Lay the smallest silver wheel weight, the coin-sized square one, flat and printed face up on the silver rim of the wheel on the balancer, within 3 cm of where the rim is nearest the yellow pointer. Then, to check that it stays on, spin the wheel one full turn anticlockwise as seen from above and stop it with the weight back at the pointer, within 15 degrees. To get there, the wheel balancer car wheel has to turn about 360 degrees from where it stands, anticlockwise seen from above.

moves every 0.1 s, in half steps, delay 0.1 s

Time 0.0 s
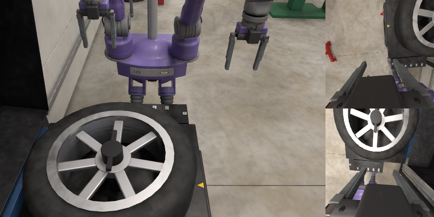C542 R452606442500600500400500498080e447558543 L566614428500600500400500498080e542565527

hold
R494506511 L496510506
R486514526 L489528518500500500494
R474522549 L480548533
R462532570 L474566545502502499490
R455538580 L471578553
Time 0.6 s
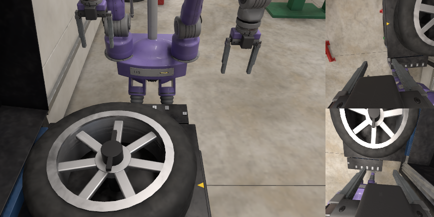C542 R446611452500600500400500498080e446556555 L562624434500600500400500499070e539561535

R454540583 L468584554503502501496
R453540585 L468586554503502501500
R451542586 L468586554503502501496
R449540585 L469584556
R444538580 L469584556504502500496
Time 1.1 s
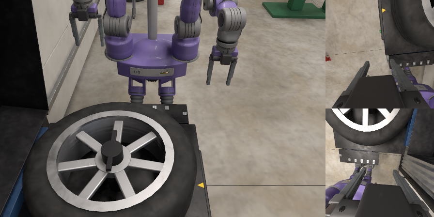C542 R433622475500600499400500498080e451557577 L553647449500600502400500500062e536558547

R438536577 L470584554
R431532571 L469586552502502499495
R422526564 L468586554503502501500
R415522559 L469584556503502501496
R412518549 L468584554
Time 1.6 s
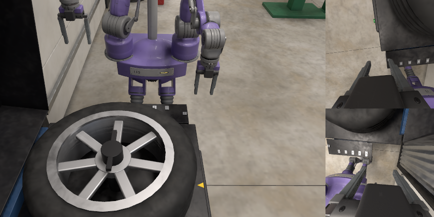C542 R413630493501600499400501498080e464560584 L545671464500600504400500502049e535557549

R413514540 L468586554503502501496
R427510529 L467586553504502500500
R447506518 L469586552504500500496
R469502510 L471584551
R488500503 L473578547503502501500
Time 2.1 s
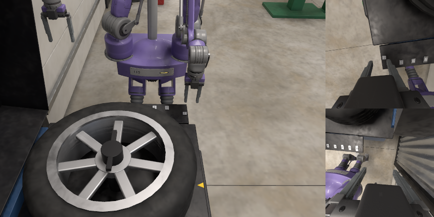C542 R397633501501600500400501498080e468560576 L536695478500600506400500503041e535560538

L478562539
L484544527
L491526515
hold
hold
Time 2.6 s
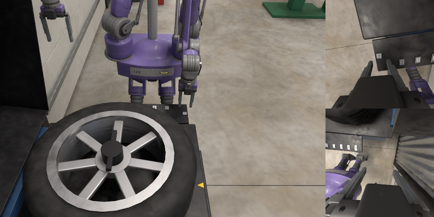C542 R396633501500600500400500498080e468560576 L532705485500600507400500504041e534564528

L500500500502500499494
L498510501506500499500
L499522503513502499488
L499530503517502499500
L498532501520500500500
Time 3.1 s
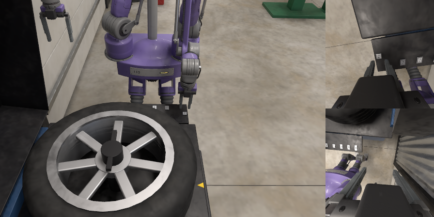C542 R397633501500600500400500498080e468560576 L532709485501599515400500505029e534568521

L500530500515500500500
L500528500509500500500
L500526500
L500522500
L500514500
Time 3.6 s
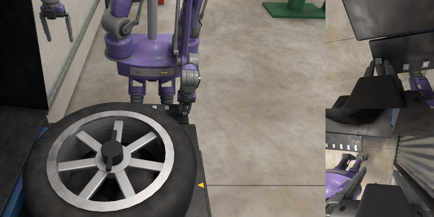C542 R396632501500600500400500498080e468560576 L532717485501597523400500505029e533575511

hold
L501508502500500500471
hold
hold
hold
L500508500
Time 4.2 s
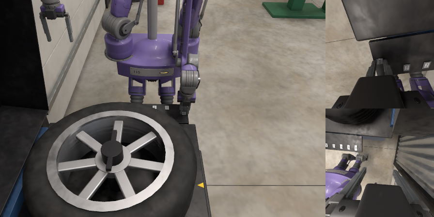C542 R396633501500600500400500498080e468560576 L532717485501597522400500505019e533575511

hold
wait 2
L500492500500494500500
L499472498500488500500
L495444489500478500500
L491422476500470500500
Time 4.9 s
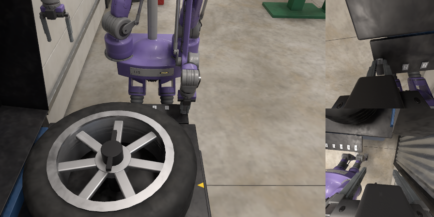C542 R397632501500600500400500498080e468560576 L532712485500597523400500498019e534570517

L488416455500466500500
L486418440500464500500
L483420433498462501500
L482420431498462501500
L482420431500462500500
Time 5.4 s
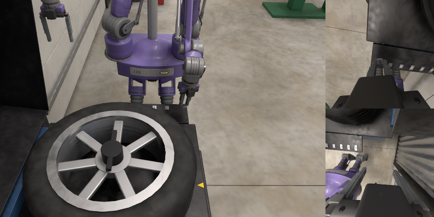C542 R397632501500600500400500498080e468560576 L528690471492597521406500466019e534563531

L484420431500462500500
L483422429498462501500
L483424429498460501500
L481428425498462501500
L480436417498462501500
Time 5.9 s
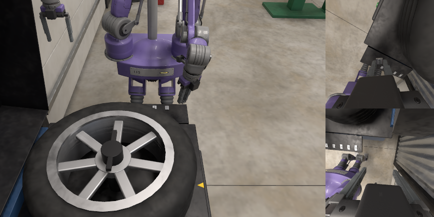C542 R397632501500600500400500498080e468560576 L523669452485597517424500435019e534562532

L479446411500462500500
L478458404500462500500
L477472401498462501500
L475484397498462501500
L474494395498462501500
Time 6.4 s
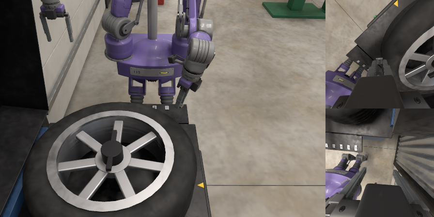C542 R397632501500600500400500498080e468560576 L518657426480597511452500412019e533570518

L476504394498462501500
L476508394498462501500
L477512396500464500500
L479518402497464499500
L482522412497468499500
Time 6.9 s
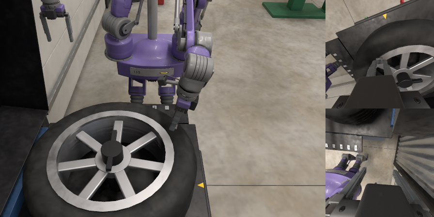C542 R397633501500600500400500498080e468560576 L511658398478597504486501401019e531589497

L485520434498476501500
L489518457498484501500
L494510478498492501500
hold
hold
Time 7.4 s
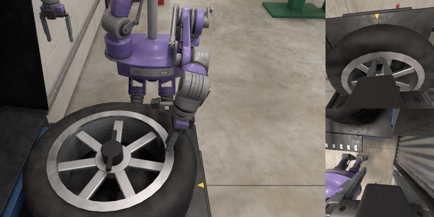C542 R396633501500600500400500498080e468560576 L508662385477597499502500400019e530602489

hold
L500514500
L500524500
L500524500
L500518500
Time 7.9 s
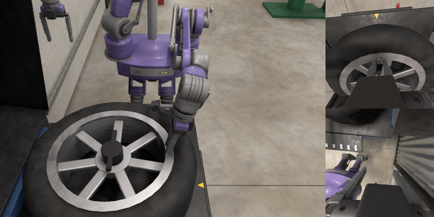C542 R396633501500600500400500498080e468560576 L508665385477597499502500400019e530602489

L500514500
L500512500
L500508500
hold
hold
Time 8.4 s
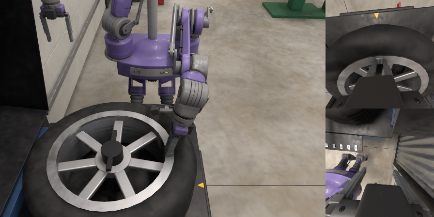C542 R396633501500600500400500498080e468560576 L508668385477597499502500400019e530602489

L500504500500498500515
hold
hold
hold
hold
hold
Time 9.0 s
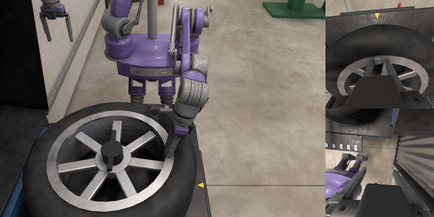C542 R396633501500600500400500498080e468560576 L508668385477597499503500400034e530602489

L501488497
L501474497499502498497
L507472497497504497500
L512480497496508495489
L519488493491516491500
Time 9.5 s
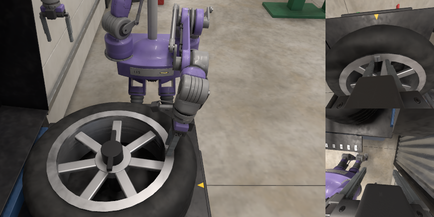C542 R396633501500600500400500498080e468560576 L509663384479598498501498400024e530602489

L522496490485522487491
L524500489484524483500
L524500491483526482494
L524500489483528482500
L524500489484526483494
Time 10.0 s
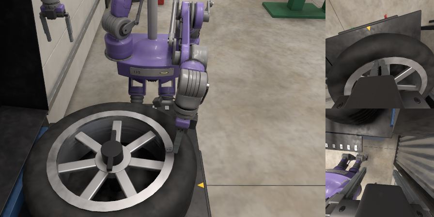C542 R396633501500600500400500498080e468560576 L516662382491599488478486403005e529595493

L520502491485522487500
L515506493489516490500
L511514495494508492500
L507522497
L505528497500500500500
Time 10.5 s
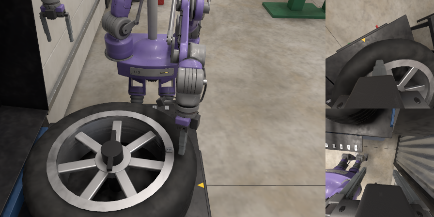C542 R396633501500600500400500498080e468560576 L520665380499598479462480410000e529591496

L504526498
L500516500
hold
hold
hold
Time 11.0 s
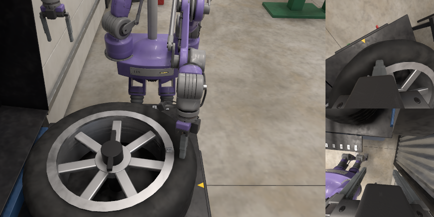C542 R396633501500600500400500498080e468560576 L520668380498598479462480409000e530592496

L500510515500504500500
L498510538497506499500
L493510571497510497500
L486508594497514497500
L474510607497518497500
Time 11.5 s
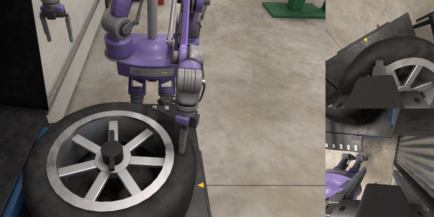C542 R396633501500600500400500498080e468560576 L519668390498597476457478412000e530578507

L465510606497522497500
L453510603497524497500
L446510598497526497500
L434510592497530497500
L425510585494532496500
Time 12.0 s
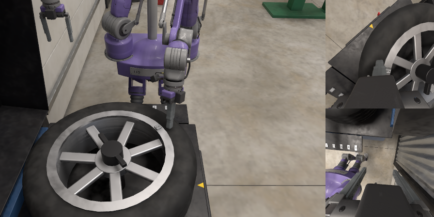C542 R396633501500600500400500498080e468560576 L507667417494596472439474425000e529564528

L414510577494534496500
L408510568497536497500
L401510558497536497500
L395510548497536497500
L387510536495536498500
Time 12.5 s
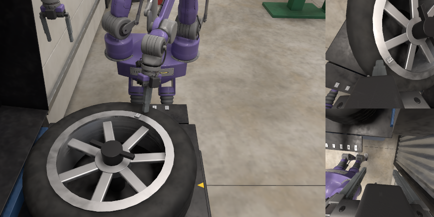C542 R397633501500600500400500498080e468560576 L482667435487594468418472450000e527561537

L384510525495536498500
L382510510495536498500
L381510495495534498500
L382510482493530499500
L384510467493528499500
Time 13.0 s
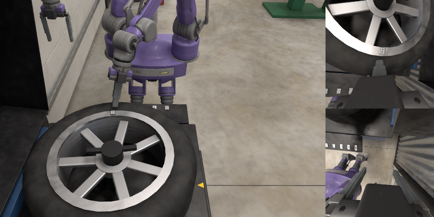C542 R397632501500600500400500498080e468560576 L452667438479592467406472479000e518565531

L390510452493524499500
L396508440491522500500
L405508427491520500500
L412510417491516500500
L423510408491514500500
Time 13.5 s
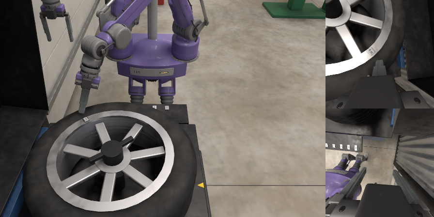C542 R396632501500600500400500498080e468560576 L423667425473590466404472501000e503578517

L435506402490512498500
L449490398493506499500
L466474401
L495466427499500498500
L526468455501500497500
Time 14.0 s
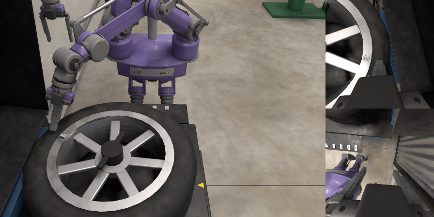C542 R396632500500600500400500498080e468560576 L410664400471589464404473509000e492600503

L562474481502502495500
L591480498504500494500
L605482509504500494500
L609484512503500492500
L609486512505500491500
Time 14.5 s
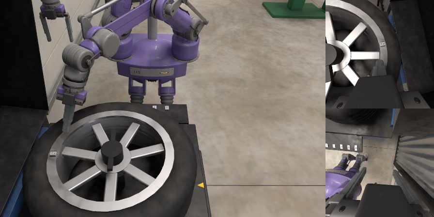C542 R397632501500600500400500498080e468560576 L431657397476591466403478509000e503588506

L611486511505500491500
L613488506505500491500
L613492501505500491500
L611496493505500491500
L611500487507500490500
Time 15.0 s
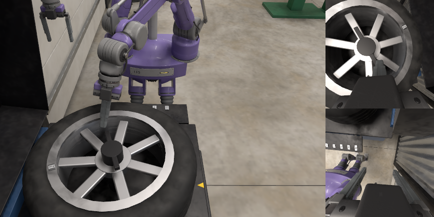C542 R397632501500600500400500498080e468560576 L461654399483594470401485508000e515578511

L612504480507500490500
L609506474505500491500
L606512467505500491500
L603516461505500491500
L603518457505500491500
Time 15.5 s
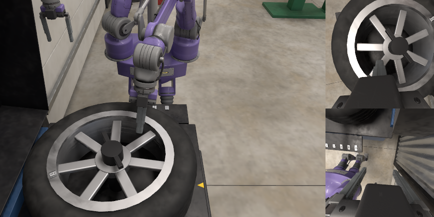C542 R397632501500600500400500498080e468560576 L491656392491596475401492508000e523580506

L601518456505500491500
L595522458503500492500
L586524463504500494500
L566522472502500495500
L543518483502500495500
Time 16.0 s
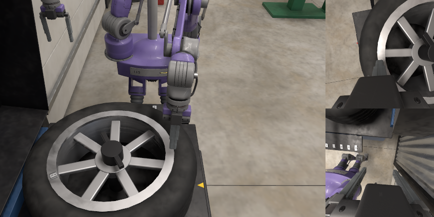C542 R397632501500600500400500498080e468560576 L516662381497598479400498508000e529590497

L519510493
hold
L502500499
hold
L500502500
L498512501
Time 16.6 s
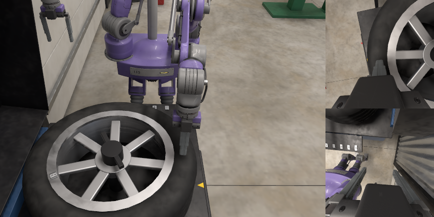C542 R397632501500600500400500498080e468560576 L520664380498598480400500508000e530591496

L498522501
L500526500
L501524502
L501514517
L500510538
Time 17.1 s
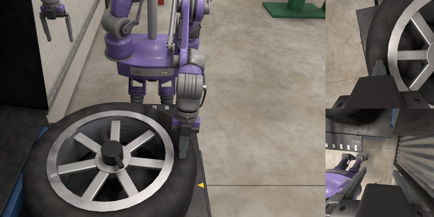C542 R396632501500600500400500498080e468559576 L520668380498598479400500508000e530590497

L494510564500502500500
L487510587500504500500
L477510603500506500500
L465510606500508500500
L452510601501510502500
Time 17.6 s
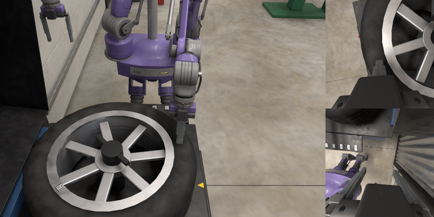C542 R396633501500600500400500498080e468560576 L517668401498597477401500511000e530573514

L443510597501512502500
L433510588500516500500
L423510582500518500500
R499500498 L414510572500520500500
L407510565498522501500
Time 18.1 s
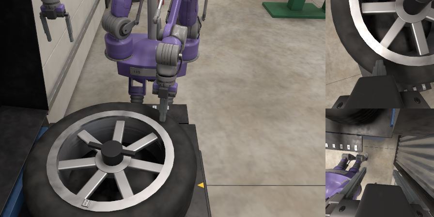C542 R397632501500600500400500498080e468560576 L500668425495597477403500524000e528564530

L402510554498522501500
L396510546501524502500
L392510534501524502500
L387510523501522502500
L386510510498520501500
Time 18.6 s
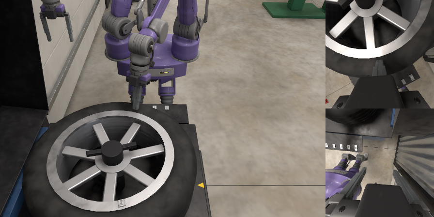C542 R397632501500600500400500498080e468560576 L473668438489597478410500544000e523563532

L385510500498520501500
L386510486499518503500
L387510475499516503500
L390510462498514501500
L394510452498510501500
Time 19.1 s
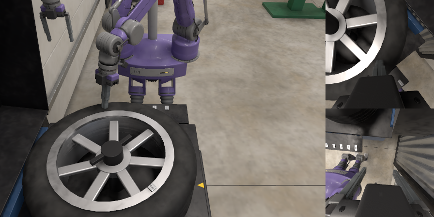C542 R397632501500600500400500498080e468560576 L443668436485596478418500558000e510571523

L402510439499508503500
L409510432
L420510427
L433510425498502501500
L453510440
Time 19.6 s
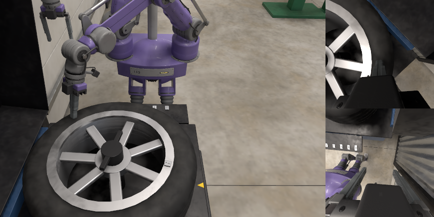C542 R396632501500600500400500498080e468560576 L419668419483596479421500562000e494591509

L472510458
L486510480
hold
hold
hold
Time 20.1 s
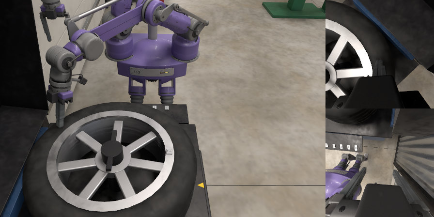C542 R397632501500600500400500498080e468560576 L413668412483596478422500562000e490599505

L499494498
L501476502500498500510
L511454515500498500509
L525442530502500499540
L540444550504502498500
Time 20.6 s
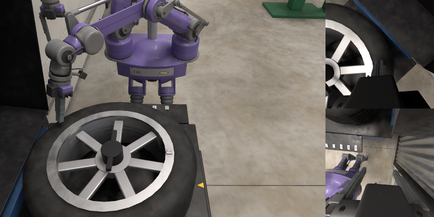C542 R396632501500600500400500498080e468560576 L416659415483596478421500562008e493593508

L552450566505500496540
L557456571506500495540
L552460566506500495540
L540470550505500496540
L526480532504500498528
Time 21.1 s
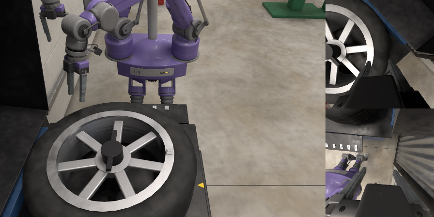C542 R397632501500600500400500498080e468560576 L429648431486598482421500562067e505574521

L513490514504500498500
L503498503
hold
hold
hold
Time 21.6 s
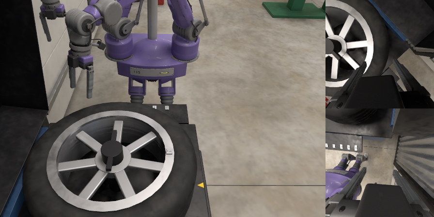C542 R396632501500600500400500498080e468560576 L431647433487598484421500562080e506573522

hold
hold
hold
hold
hold
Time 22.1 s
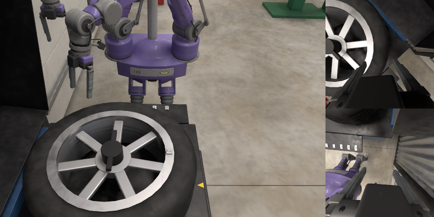C542 R396632501500600500400500498080e468560576 L431647433487598484421500562080e506573522

hold
hold
hold
hold
hold
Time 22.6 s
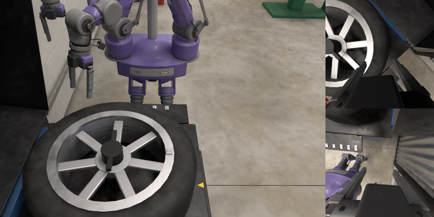C542 R396632501500600500400500498080e468560576 L431647433487598484421500562080e506573522

done
